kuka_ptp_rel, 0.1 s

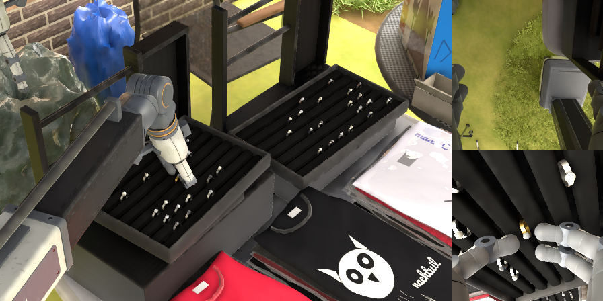R joints -26 88 238 -6 -73 -49, 709 126 196, 27 2 -96, 23 97 9, 15, tips 0 -17 130, 12 15 131, -12 15 130. L joints 27 110 142 0 -110 63, 521 412 397, 0 0 -100, 0 -100 0, 126, tips 0 75 145, 12 -74 147, -12 -74 147. Torso joints 662. Camera 23 -681 1158, 54 54 -65, 71 -70 1

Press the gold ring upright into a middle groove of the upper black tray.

R: PTP_REL {A1 0.00, A2 0.88, A3 -1.4, A4 0.03, A5 -0.87, A6 -0.10}
R: GRIP(14.8)
